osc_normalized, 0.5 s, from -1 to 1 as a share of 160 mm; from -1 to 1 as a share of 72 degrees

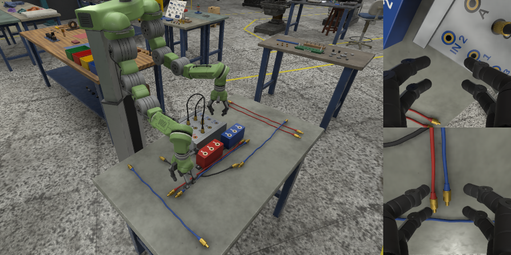R 474 -572 81, 0 -1 -100, 86 -51 0, 45, tips 18 -30 146, 18 30 146, -18 30 147, -18 -30 146. L 551 -75 132, 0 2 -100, -100 -5 0, 44, tips 18 30 146, 18 -30 146, -18 -30 146, -18 30 146. Base. Camera 665 -1179 852, -19 77 -60, 97 23 -1

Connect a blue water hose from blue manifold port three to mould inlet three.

[-0.005, 0.000, -0.313, 0.000, 0.000, -0.007, 0.72, 0.000, 0.066, 0.000, 0.000, -0.056, 0.000, 0.000, -0.063, 0.001, 0.000, 0.060, 0.002, 0.000, 0.000, 0.000, 0.000, 0.000, 0.000, 0.30, 0.000, 0.000, 0.000, 0.000, 0.000, 0.000, 0.000, 0.000, 0.000, 0.000, 0.000, 0.000, 0.000, 0.000, 0.000]
